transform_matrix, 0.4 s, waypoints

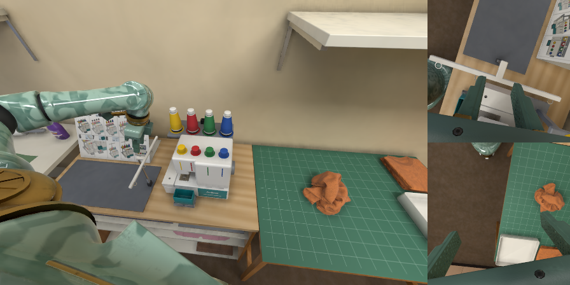R 339 -321 659, 1 0 -100, 70 71 0, 110. L 331 492 300, -15 25 -96, 87 50 -1, 36. Base. Head 30 45. Camera 104 41 730, 62 35 -70, 50 -87 0
right matrix: -0.710 0.705 0.006 0.339 0.705 0.710 0.000 -0.321 -0.005 0.004 -1.000 0.659; gripper: 0.110
left matrix: -0.473 0.868 -0.148 0.331 0.832 0.496 0.248 0.492 0.289 -0.006 -0.957 0.300; gripper: 0.036
base: 0.000 0.000 0.000
head: 0.519 0.779

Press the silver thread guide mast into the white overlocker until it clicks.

right matrix: -0.710 0.705 0.006 0.339 0.705 0.710 -0.001 -0.321 -0.005 0.004 -1.000 0.659
left matrix: -0.370 0.918 -0.144 0.323 0.860 0.397 0.319 0.522 0.350 -0.006 -0.937 0.269
